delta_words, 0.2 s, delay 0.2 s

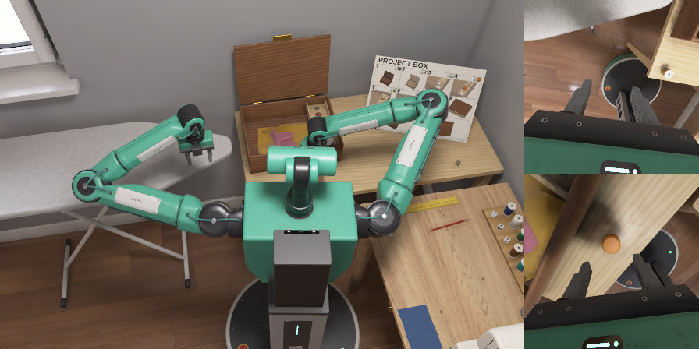R 157 1523 1117, 0 100 0, 80 0 -59, 64. L -249 1375 1042, 0 100 0, 99 -1 16, 60. Base. Camera 2430, -2 82 58, 100 3 0

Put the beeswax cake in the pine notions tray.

R left 7 down 12 near 9 tipaway 0 open 4 L right 0 tipaway 0 B500500500
